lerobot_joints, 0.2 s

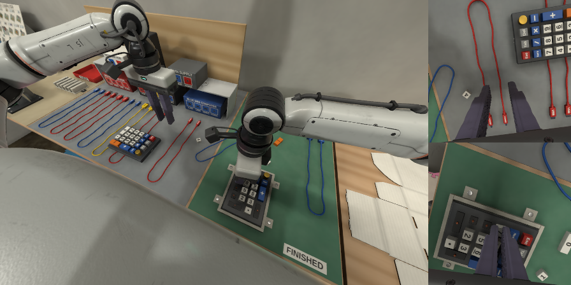R joints 90 8 -92 106 89 -87 -4, 337 38 49, 0 0 -100, 98 21 0, 7. L joints 87 70 -75 114 -86 102 45, 399 336 127, 0 0 -100, -1 100 0, 30. Torso joints 297. Base. Head 25 52. Camera 138 32 459, 56 26 -79, 42 -91 0
{"right_j1.pos": 89.9, "right_j2.pos": 7.6, "right_j3.pos": -92.5, "right_j4.pos": 105.8, "right_j5.pos": 89.1, "right_j6.pos": -87.5, "right_j7.pos": -3.7, "right_grip.pos": 5, "left_j1.pos": 87.3, "left_j2.pos": 69.9, "left_j3.pos": -74.6, "left_j4.pos": 113.8, "left_j5.pos": -85.7, "left_j6.pos": 102.1, "left_j7.pos": 44.8, "left_grip.pos": 23, "t1.pos": 297.2, "forward.pos": 0.0, "left.pos": 0.0, "turn_left.pos": 0.0, "pan.pos": 25.1, "tilt.pos": 52.0}

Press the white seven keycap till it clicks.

{"right_j1.pos": 89.5, "right_j2.pos": 7.5, "right_j3.pos": -92.8, "right_j4.pos": 105.7, "right_j5.pos": 88.6, "right_j6.pos": -87.2, "right_j7.pos": -1.8, "right_grip.pos": 6, "left_j1.pos": 87.3, "left_j2.pos": 69.8, "left_j3.pos": -74.6, "left_j4.pos": 113.7, "left_j5.pos": -85.7, "left_j6.pos": 102.1, "left_j7.pos": 44.8, "left_grip.pos": 23, "t1.pos": 297.1, "forward.pos": 0.0, "left.pos": 0.0, "turn_left.pos": 0.0, "pan.pos": 25.0, "tilt.pos": 52.0}
